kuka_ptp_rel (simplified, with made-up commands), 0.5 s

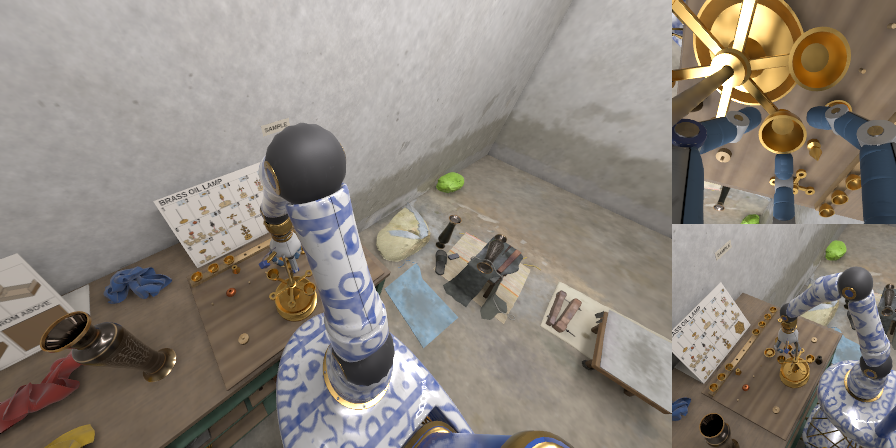R joints 4 21 1 125 -1 34 4, 425 -22 166, 0 0 -100, 99 -12 0, 46, tips 0 -31 146, 27 15 147, -27 16 146. Torso joints 584. Base. Camera 3 104 826, 53 -40 -75, -60 -80 0

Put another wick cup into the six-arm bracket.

PTP_REL {A1 2.23, A2 2.12, A3 1.02, A4 -12.24, A5 -0.50, A6 11.72, A7 -6.72}
GRIP(46.3)
